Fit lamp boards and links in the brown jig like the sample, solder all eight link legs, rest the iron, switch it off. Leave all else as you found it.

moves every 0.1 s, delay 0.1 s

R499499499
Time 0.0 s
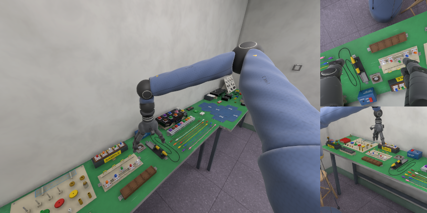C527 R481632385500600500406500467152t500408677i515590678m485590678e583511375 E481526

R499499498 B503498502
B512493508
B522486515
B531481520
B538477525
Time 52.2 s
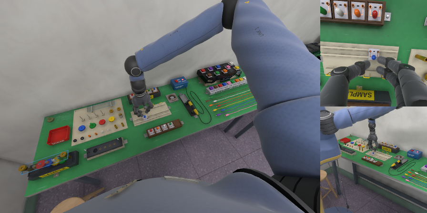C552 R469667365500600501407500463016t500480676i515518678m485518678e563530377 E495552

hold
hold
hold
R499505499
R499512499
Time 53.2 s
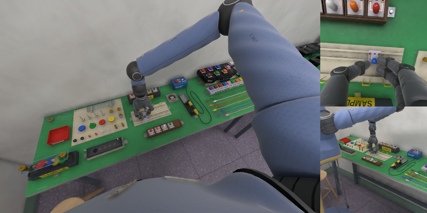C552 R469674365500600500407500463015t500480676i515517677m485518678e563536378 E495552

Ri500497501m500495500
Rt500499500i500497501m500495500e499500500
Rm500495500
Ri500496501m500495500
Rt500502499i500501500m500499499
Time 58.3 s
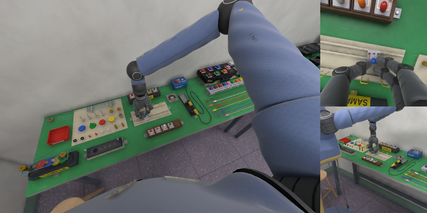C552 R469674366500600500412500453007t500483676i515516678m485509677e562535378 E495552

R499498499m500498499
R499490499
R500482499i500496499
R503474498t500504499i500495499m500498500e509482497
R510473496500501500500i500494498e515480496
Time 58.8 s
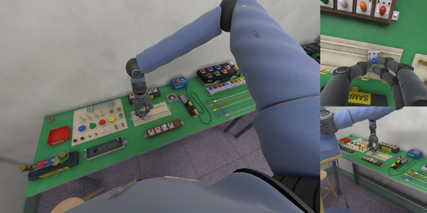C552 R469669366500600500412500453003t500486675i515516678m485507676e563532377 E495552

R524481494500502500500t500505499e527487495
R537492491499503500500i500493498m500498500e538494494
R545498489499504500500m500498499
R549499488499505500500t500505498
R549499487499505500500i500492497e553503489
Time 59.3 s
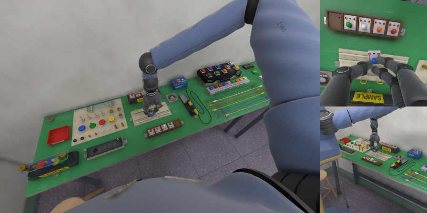C552 R484663363499600500410499457001t500486676i515516678m485504676e579525374 E495552

R549499488499505500500m500499500e553500486
R549499488499505500500e553501483
R547499488499504500500e553502480
R545501489499504500500e550503479
R538505490499504500500e540505482
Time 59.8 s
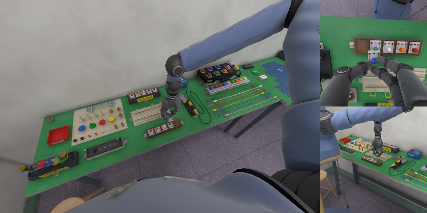C552 R514663356498600498406497467000t500487676i515515678m485503676e608525366 E495552

R525510493e525509489
R512514496500501499500
R503511498
R500504499
hold
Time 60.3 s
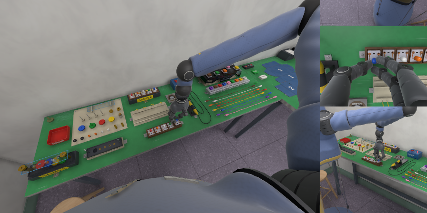C552 R524669354498600498405497470000t500487676i515515678m485503676e619529361 E495552

hold
R499499499
hold
hold
hold
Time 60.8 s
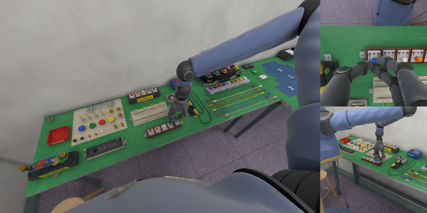C552 R524669354498600498405497470000t500487676i515515678m485503676e619530361 E495552

R499502498501500500500
R499506498
R499505498501500500500
R499503499
hold
hold
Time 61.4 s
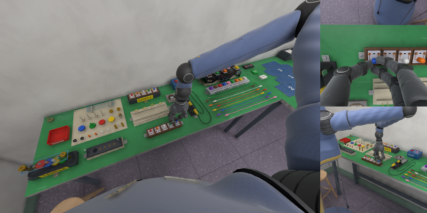C552 R524671354498600499405498470000t500487676i515515678m485503676e619532362 E495552

hold
Rt500504499i500494498
R499500499t500501500i500498500
Rt500499500i500501500m500501500
Rt500498500i500502500m500503500
Rt500497500i500503500
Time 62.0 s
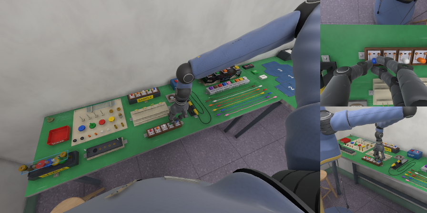C552 R524671354498600499405498470001t500486676i515516678m485503676e619532362 E495552

Rm500503500
R499498499t500496500i500505500m500503500
R499490499t500496500m500503500
R499481500t500496500i500502500
R497479503500498500500t500499500i500498500m500508501
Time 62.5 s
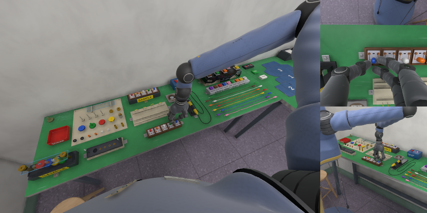C552 R524670354498600499405497470010t500482676i515520678m485507676e619531361 E495552

R493482507500495501500t500500501m500509502
R488488514501490503500m500508502e503493497
R485495518501487504500e502498499
R483497521501485505500e503502499
R482497523501484506500e503504499
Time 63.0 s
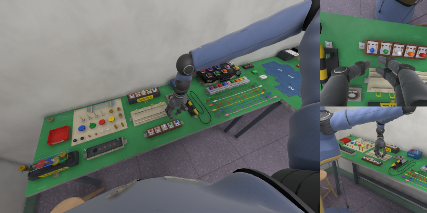C552 R519663360494600500410494457015t500480677i515518678m485517678e620526360 E495552

R482497523501483506500m500501500e504505499
R482497523501484506500e502504500
R482497523501484506500
R482496523501484506500
R482497523501484506500
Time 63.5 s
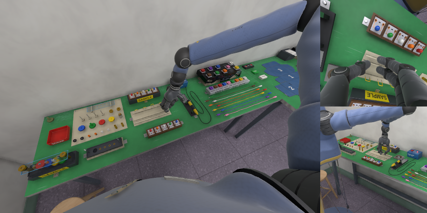C552 R509661373484599497429486431015t500480677i515518678m485518678e619527361 E495552

R482497523501484506500
R482497523501484506500e493501504
R483497523501485506500
R484497520501486505500
R487499516501489504500
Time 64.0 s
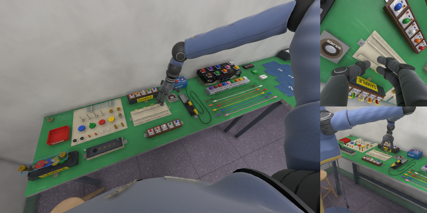C552 R499660386475596491455480413015t500480677i515518678m485518678e614528363 E495552

R491505510501493503500
R495510505501496502500
R498508501
R499503499
R499500499
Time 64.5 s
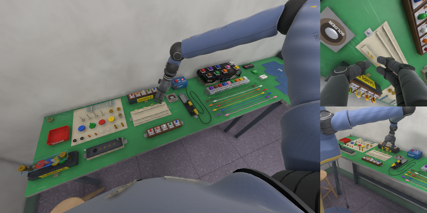C552 R495663391472595488468479408015t500480677i515518678m485518678e611531365 E495552

hold
hold
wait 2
R499507500501499500500
R498514501
R499514501e497508503
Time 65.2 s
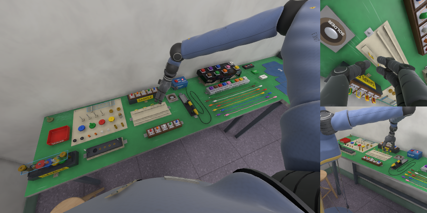C552 R495665392471595489468480407015t500480677i515518678m485518678e610532366 E495552

R499509500t500504500i500497500m500497500
R499504498t500505500i500496500m500496500
R499502498t500505500m500496500
Rt500505500i500496500m500496500
Rt500505500i500496500m500496500
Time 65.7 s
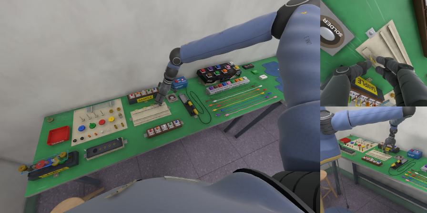C552 R495671392471595489468480407008t500485677i515515678m485515678e609535366 E495552

Rt500505500i500496500m500496500
Rt500504500i500496500m500496500
Ri500496500m500496500
Rt500501500i500499500m500499500
Rt500503498i500499499m500499499
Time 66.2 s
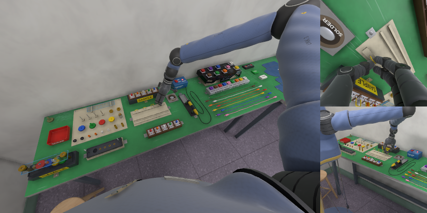C552 R495671392471595489468480407000t500491677i515510678m485509678e609535367 E495552

Rt500506497i500497498m500497498
R499497499t500508497i500495498m500496498
R499492499t500506498
R499486499i500495498
R500478498i500494498
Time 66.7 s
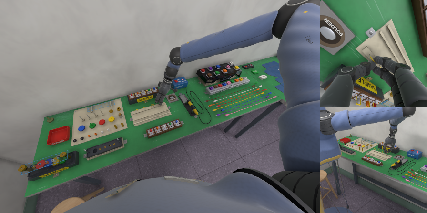C552 R495669392471595489468480407000t500494676i515510678m485507677e609534366 E495552

R501474496m500497499
R506479488499500500500
R511486477498501500500e515492491
R516493465498501499500e521495489
R520497458498501499500m500497499e525500487
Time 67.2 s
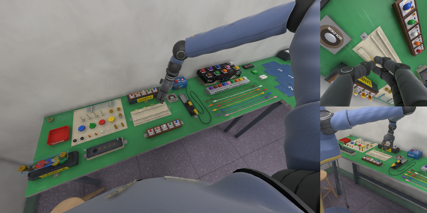C552 R499659385471595488467479408000t500494676i515509678m485507677e615528363 E495552

R522499455497501499500e529503485
R522499455497501500500e527503484
R522499454497501500500
R522499455497501499500
R521500458497501499500e524505484
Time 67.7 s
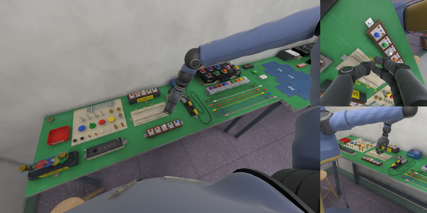C552 R511659361472595485465475410000t500494676i515509678m485507677e630528354 E495552

R518501463497501499500e520504486
R512506474e514507491
R506510486e507509496
R501508494499500500500
R500504498
